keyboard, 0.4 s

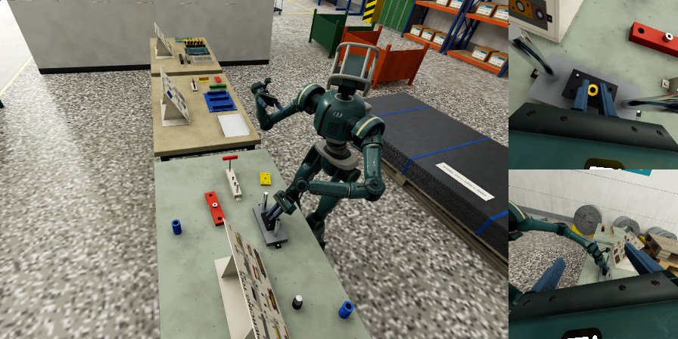R 138 629 1218, 39 7 -92, -83 -41 -38, 110. L 135 962 799, -61 73 -30, -44 0 90, 18. Base. Camera 1024, 4 65 76, 100 -6 0

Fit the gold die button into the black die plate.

L> f2 z15
